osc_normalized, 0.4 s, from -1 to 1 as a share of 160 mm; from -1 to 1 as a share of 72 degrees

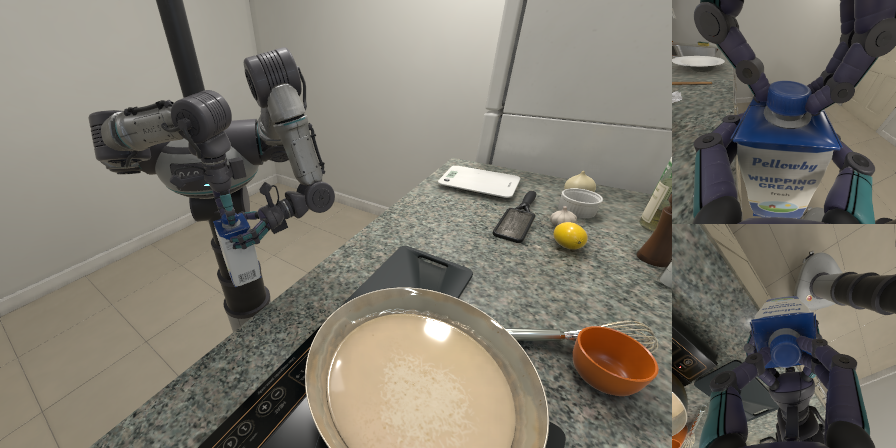R 324 105 190, -6 -1 -100, -93 -35 6, 18, tips 0 -15 95, 8 15 96, -8 15 97. L 322 102 153, 39 -91 -16, -92 -40 4, 48, tips 0 31 96, 8 -28 96, -8 -29 96. Camera 824 246 463, -85 7 -53, 12 99 -5

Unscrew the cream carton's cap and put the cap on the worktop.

[0.002, 0.002, 0.050, 0.009, 0.002, 0.175, 0.92, 0.000, 0.000, 0.000, 0.000, 0.000, 0.000, 0.000, 0.000, 0.000, 0.000, 0.000, 0.000, 0.000, 0.000, 0.000, 0.20, 0.000, 0.000, 0.000, 0.000, 0.000, 0.000, 0.000, 0.000, 0.000]
